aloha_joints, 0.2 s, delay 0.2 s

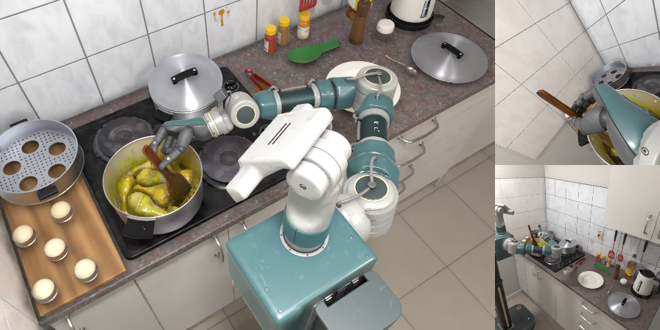R joints 82 47 -85 121 112 -17 51, 414 115 269, -47 83 -29, 87 50 0, 2, tips 14 39 124, 24 56 125, 6 56 125, -10 43 56, -22 42 51. Torso joints 764. Base. Camera -182 248 1084, 49 -30 -82, -52 -85 -1
[1.426, 0.821, -1.487, 2.106, 1.953, -0.302, 0.893, 0.02, 0.014, 0.039, 0.124, 0.024, 0.056, 0.125, 0.006, 0.056, 0.125, -0.010, 0.043, 0.056, -0.022, 0.042, 0.051, 0.764, 0.000, 0.000, 0.000]

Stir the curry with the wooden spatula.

[1.334, 0.814, -1.476, 2.091, 1.945, -0.298, 0.807, 0.00, 0.017, 0.067, 0.111, 0.021, 0.043, 0.119, 0.005, 0.038, 0.115, -0.010, 0.043, 0.056, -0.022, 0.042, 0.051, 0.764, 0.000, 0.000, 0.000]
